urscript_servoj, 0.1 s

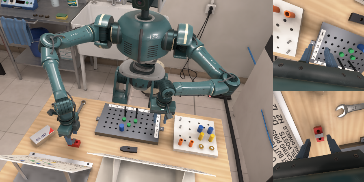R joints 102 33 -125 76 -72 66 -54, 552 -239 45, 0 0 -100, -100 0 0, 49. L joints 75 43 -79 115 -99 95 -104, 402 151 82, 0 -1 -100, 10 -100 1, 37. Torso joints 419. Base. Camera 1059 107 874, -72 -9 -68, -16 99 5
servoj([1.7831, 0.5766, -2.1787, 1.3225, -1.2577, 1.1504, -0.9461]) # right
rq_move(140) # right
servoj([1.3159, 0.7559, -1.3829, 2.0067, -1.7321, 1.6515, -1.8155]) # left
rq_move(169) # left
set_torso([0.419])
set_base([0.000, 0.000, 0.0000])

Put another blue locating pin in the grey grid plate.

servoj([1.7836, 0.5764, -2.1791, 1.3233, -1.2584, 1.1505, -0.9449]) # right
servoj([1.2928, 0.9273, -1.3687, 2.0711, -1.7217, 1.6319, -1.8931]) # left
